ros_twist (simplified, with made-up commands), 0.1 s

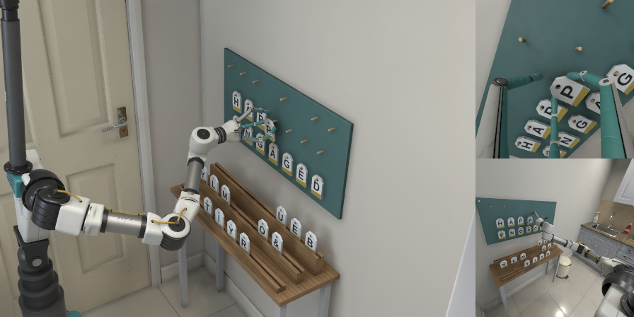R 912 -123 467, 100 4 -1, -1 0 -100, 59, tips 0 -35 200, 32 17 199, -32 17 199. Base. Camera -220 -1792 1536, 44 73 -52, 86 -51 1

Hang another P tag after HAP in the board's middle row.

twist: {linear: {x: 0.002, y: -0.006, z: 0.004}, angular: {x: 0.00, y: 0.00, z: 0.00}}
gripper: {position: 0.045}
thumb: {thumb_x: 0.000, thumb_y: 0.000, thumb_z: 0.000}
index: {index_x: -0.010, index_y: 0.000, index_z: -0.001}
middle: {middle_x: 0.011, middle_y: 0.000, middle_z: -0.002}
cmd_vel: {linear: {x: 0.000, y: 0.000}, angular: {z: 0.00}}
